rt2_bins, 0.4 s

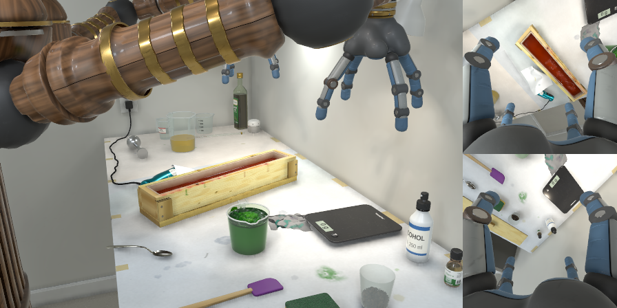R 751 -149 383, 4 8 -100, 100 -7 4, 195, tips 0 -110 179, 109 0 179, 0 109 179, -109 0 179. L 693 417 392, 9 -4 -100, 37 -93 7, 195, tips 0 110 179, 110 0 179, 0 -110 179, -110 0 179. Camera 219 -895 572, 27 91 -31, 95 -30 -3

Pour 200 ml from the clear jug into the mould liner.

0 128 128 128 128 128 128 0 128 128 128 128 128 128 128 128 128 128 128 128 126 123 125 126 128 124 20 128 118 128 118 128 128 128 138 128 138 128 128
